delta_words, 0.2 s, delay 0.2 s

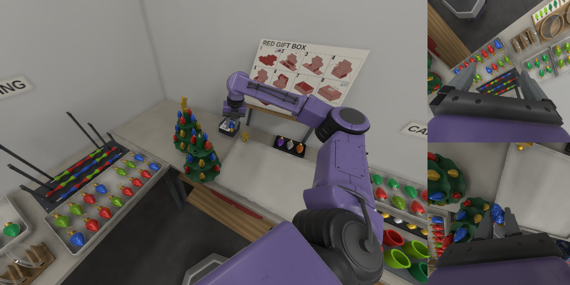R 85 433 530, -1 100 8, 100 2 -7, 27. L -553 287 107, 1 100 0, -96 1 -27, 94. Base. Head -28 46. Camera 711, 0 72 69, 100 0 0

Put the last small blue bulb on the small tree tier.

R left 74 up 60 near 54 tipaway 31 ccw 1 tipright 1 close 5 L right 0 tipaway 0 B500500500 E500499
